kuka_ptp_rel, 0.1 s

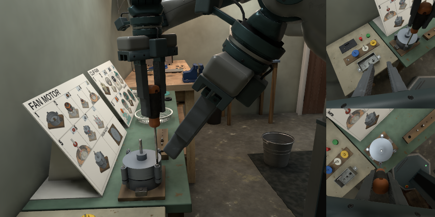R joints 71 12 -79 101 -107 100 147, 535 36 234, -1 0 -100, -88 -48 1, 32. L joints 14 36 -12 135 -132 95 4, 520 221 229, 45 -36 -82, -62 -78 0, 35. Torso joints 912. Base. Camera 603 570 403, -16 -94 -30, -98 18 -5

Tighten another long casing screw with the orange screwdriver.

R: PTP_REL {A1 1.76, A2 0.42, A3 -2.23, A4 0.25, A5 1.35, A6 -2.48, A7 -11.73}
R: GRIP(22.1)
